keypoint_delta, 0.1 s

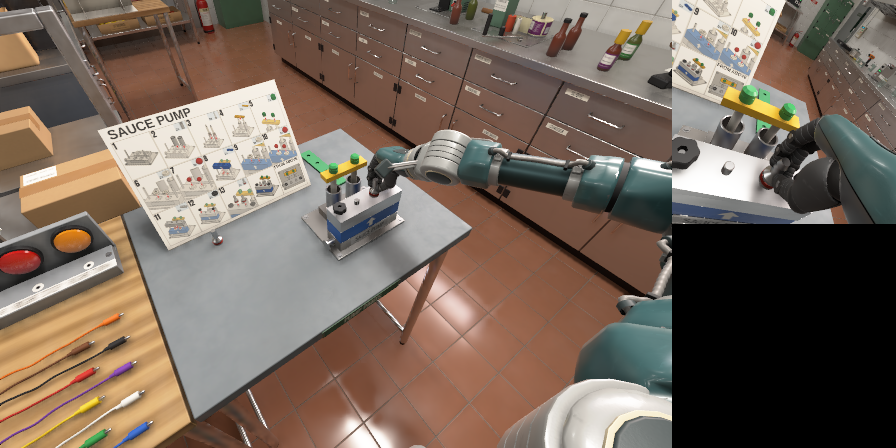R 96 476 535, -19 97 15, -33 -20 92, 0, tips 15 42 122, 26 61 126, 7 50 122, -10 43 56, -22 42 51. Base. Head -23 49. Camera 1471, 0 75 66, 100 0 0

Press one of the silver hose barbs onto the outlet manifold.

R499499503499500499499500499t503522489i496484494m499493496r500500500l501500501 E500500
